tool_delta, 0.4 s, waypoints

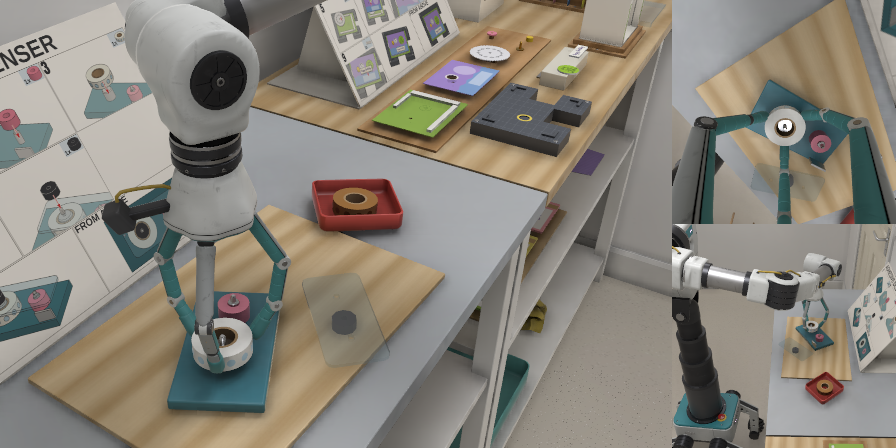R -104 539 590, 0 100 0, 4 0 100, 54, tips 0 -32 199, 30 18 199, -29 18 199. Camera 592, 1 56 83, 100 -2 0

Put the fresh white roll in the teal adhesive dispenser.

R500500514500500500486t500509498i488493497m512492497
